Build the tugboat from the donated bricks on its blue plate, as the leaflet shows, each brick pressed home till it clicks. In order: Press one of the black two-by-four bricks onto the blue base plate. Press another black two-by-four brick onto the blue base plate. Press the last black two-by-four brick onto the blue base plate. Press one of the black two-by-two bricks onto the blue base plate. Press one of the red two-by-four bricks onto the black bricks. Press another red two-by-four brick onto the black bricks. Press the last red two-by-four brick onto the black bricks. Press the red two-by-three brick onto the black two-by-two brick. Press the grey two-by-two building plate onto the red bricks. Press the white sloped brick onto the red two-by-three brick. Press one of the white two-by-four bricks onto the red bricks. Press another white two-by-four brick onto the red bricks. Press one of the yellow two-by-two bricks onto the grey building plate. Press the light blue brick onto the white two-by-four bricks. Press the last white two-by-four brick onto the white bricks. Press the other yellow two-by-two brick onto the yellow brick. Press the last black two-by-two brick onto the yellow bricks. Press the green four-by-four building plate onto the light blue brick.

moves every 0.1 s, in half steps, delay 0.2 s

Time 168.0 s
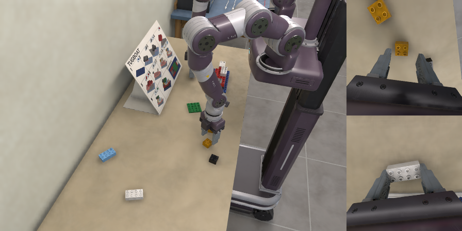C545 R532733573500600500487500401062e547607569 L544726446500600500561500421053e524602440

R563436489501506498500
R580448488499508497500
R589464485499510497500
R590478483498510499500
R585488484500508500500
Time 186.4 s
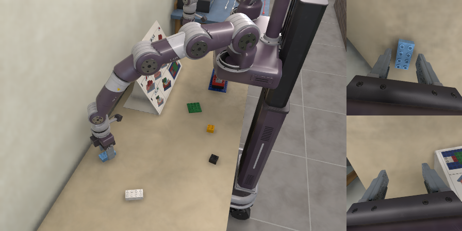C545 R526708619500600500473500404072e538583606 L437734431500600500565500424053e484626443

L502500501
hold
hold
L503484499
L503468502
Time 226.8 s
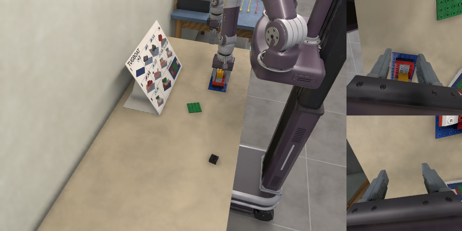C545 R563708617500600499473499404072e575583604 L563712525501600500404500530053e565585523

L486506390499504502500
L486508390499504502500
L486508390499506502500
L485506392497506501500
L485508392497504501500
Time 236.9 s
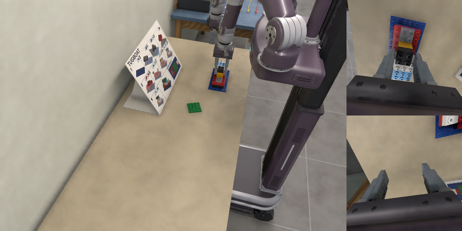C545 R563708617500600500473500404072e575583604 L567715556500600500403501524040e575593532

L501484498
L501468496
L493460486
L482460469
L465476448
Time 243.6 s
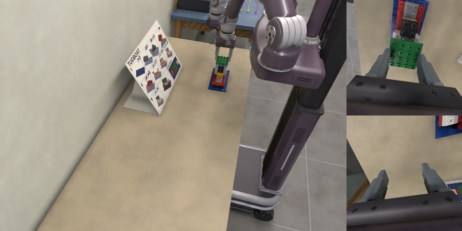C545 R563708617500600500473500404072e575583604 L570707568500600500403500525057e579590534

L502512497
L501514496
L501516496
L501516496
L501514496
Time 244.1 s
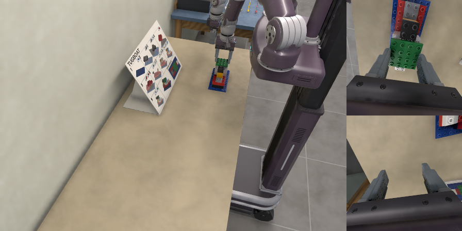C545 R563708617500600500473500404072e575583604 L570711568500600500403500525057e578592535

L501510496
L501506496
hold
L501504496
hold
hold
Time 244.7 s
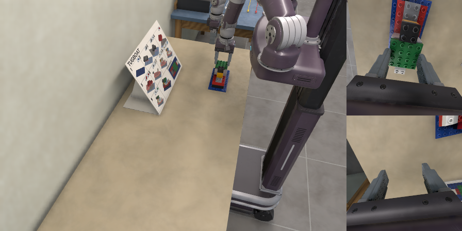C545 R563708617500600500473500404072e575583604 L570714568500600500403500525057e578595535

L501498496
L501496496
L501494498
hold
L502500497
L502504497
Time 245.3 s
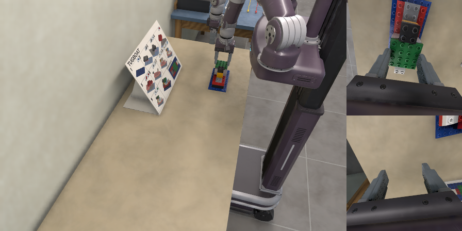C545 R563708617500600500473500404072e575583604 L570714567500600500403500525057e578595535

hold
hold
L501500498
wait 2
L501508498
L501514498
L501520498
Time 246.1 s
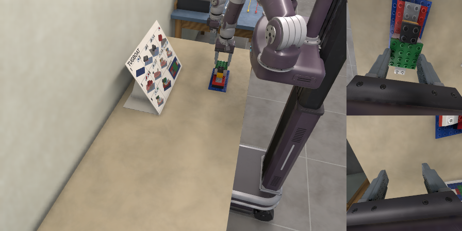C545 R563708617500600500473500404072e575583604 L570714567500600500403500525057e578595535

L501526498
L501526496
L501530496
L501532496
hold
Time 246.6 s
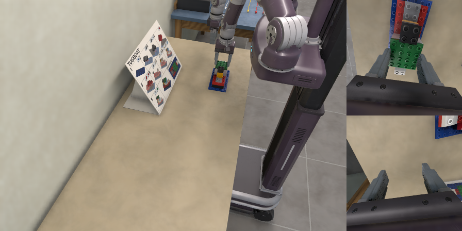C545 R563708617500600500473500404072e575583604 L570715567500600500403500525057e578596536

hold
L501518496
L501510496
L501506496
L499502497500500500510
L499500497
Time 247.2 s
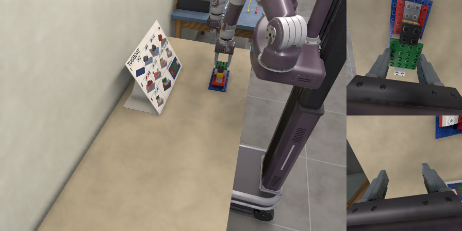C545 R563708617500600500473499404072e575583604 L570716567500600500403500525057e578597536

hold
L501498498
hold
hold
hold
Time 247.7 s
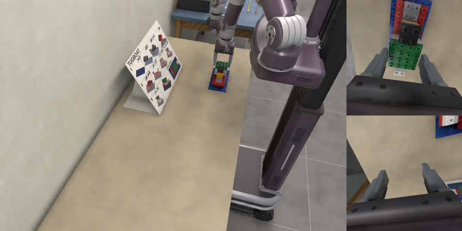C545 R563708617500600500473500404072e575583604 L570716567500600500403500525067e578597536

L502482497
L501462496
L497442483
L493428467
L487426444
L479434422
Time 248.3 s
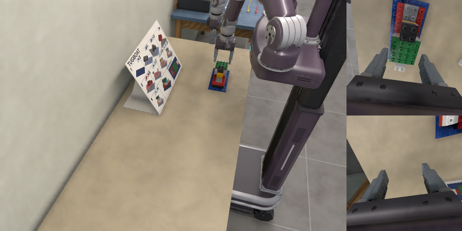C545 R563708617500600499473499404072e575583604 L570708566500600501403500525067e578590534

L477446408
L475456400
L475468400e481460442
L475478403e479470445
Re501500498 L481488416e478480461
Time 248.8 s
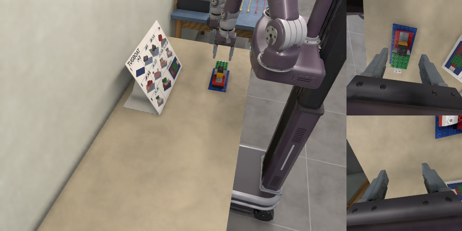C545 R563708617500600499473499404072e575583604 L564691543500600501403500525067e573568517

L486498434
L491510458
L495514478
L498510492
hold
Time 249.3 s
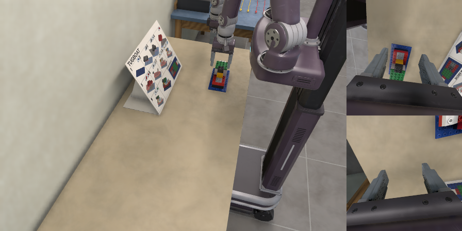C545 R563708617500600500473499404072e575583604 L559690527500600501403500525067e568565511

hold
hold
hold
hold
hold
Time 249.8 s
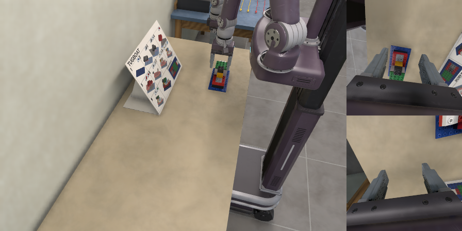C545 R563708617500600500473500404072e575583604 L559691526500600500403500525067e568567511

hold
hold
hold
hold
hold
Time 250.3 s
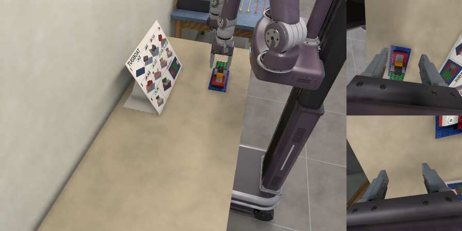C545 R563708617500600500473500404072e575583604 L559691526500600500403500525067e568567511

hold
hold
hold
hold
hold
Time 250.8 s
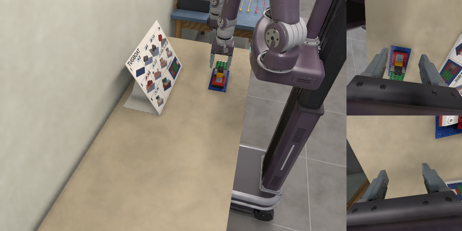C545 R563708617500600500473500404072e575583604 L559691526500600500403500525067e568567511

done
